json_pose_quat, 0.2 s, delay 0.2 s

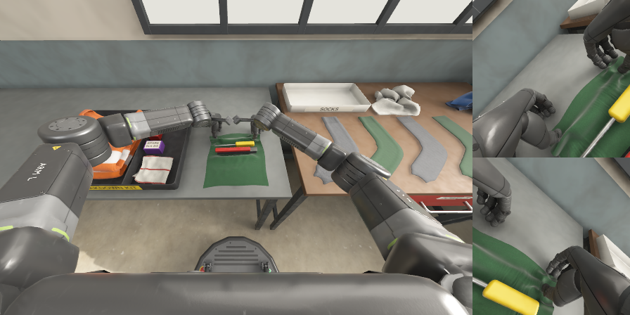R 609 -84 14, 1 0 -100, 100 3 1, 22, tips 15 28 124, 21 64 125, 4 65 125, -13 60 122, -28 61 109. L 614 92 18, 1 0 -100, -98 20 -2, 32, tips 15 -23 125, 21 -70 125, 4 -70 125, -13 -71 122, -27 -73 109. Base. Head 0 52. Camera 92 0 560, 57 0 -82, 0 -100 0
{"right": {"position": [0.609, -0.084, 0.014], "rotation": [0.004, 0.698, 0.716, 0.004], "gripper": 0.022, "thumb": [0.015, 0.028, 0.124], "index": [0.021, 0.064, 0.125], "middle": [0.004, 0.065, 0.125], "ring": [-0.013, 0.060, 0.122], "little": [-0.028, 0.061, 0.109]}, "left": {"position": [0.614, 0.092, 0.018], "rotation": [0.005, -0.632, 0.775, -0.006], "gripper": 0.032, "thumb": [0.015, -0.023, 0.125], "index": [0.021, -0.070, 0.125], "middle": [0.004, -0.070, 0.125], "ring": [-0.013, -0.071, 0.122], "little": [-0.027, -0.073, 0.109]}, "base": [0.000, 0.000, 0.000], "head": [0.002, 0.908]}

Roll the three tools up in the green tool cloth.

{"right": {"position": [0.608, -0.086, 0.011], "rotation": [0.001, 0.713, 0.701, 0.001], "gripper": 0.023, "thumb": [0.015, 0.027, 0.124]}, "left": {"thumb": [0.015, -0.022, 0.125]}}
